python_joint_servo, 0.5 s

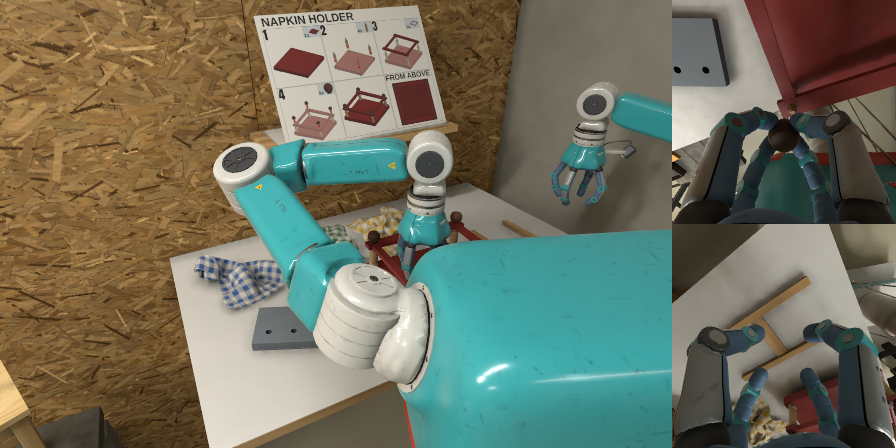R joints 90 58 -64 85 98 -102 -77, 520 -256 173, 0 0 -100, -58 82 0, 51, tips 0 -32 123, 32 0 123, 0 32 123, -32 0 123. L joints 94 55 -57 136 -67 96 58, 272 150 165, -2 1 -100, 69 -72 -2, 19, tips 0 16 122, 16 0 122, 0 -16 122, -16 0 122. Torso joints 375. Base. Camera -324 307 603, 87 -2 -49, -4 -100 -4
right.servo_j([1.580, 1.005, -1.118, 1.491, 1.711, -1.775, -1.339])
right.gripper.move(0.051)
right.move_thumb(0.000, -0.032, 0.123)
right.move_index(0.032, 0.000, 0.123)
right.move_middle(0.000, 0.032, 0.123)
right.move_ring(-0.032, 0.000, 0.123)
left.servo_j([1.636, 0.966, -0.988, 2.381, -1.167, 1.672, 1.006])
left.gripper.move(0.019)
left.move_thumb(0.000, 0.016, 0.122)
left.move_index(0.016, 0.000, 0.122)
left.move_middle(0.000, -0.016, 0.122)
left.move_ring(-0.016, 0.000, 0.122)
torso.move(0.375)
base.move(0.000, 0.000, 0.000)

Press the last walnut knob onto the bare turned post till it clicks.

right.servo_j([1.578, 1.005, -1.119, 1.491, 1.711, -1.773, -1.339])
right.gripper.move(0.050)
right.move_index(0.033, 0.000, 0.123)
left.servo_j([1.661, 0.933, -1.006, 2.377, -1.176, 1.659, 1.038])
left.gripper.move(0.004)
left.move_thumb(0.000, -0.003, 0.111)
left.move_index(-0.012, 0.001, 0.103)
left.move_middle(0.000, 0.015, 0.100)
left.move_ring(0.011, 0.001, 0.105)
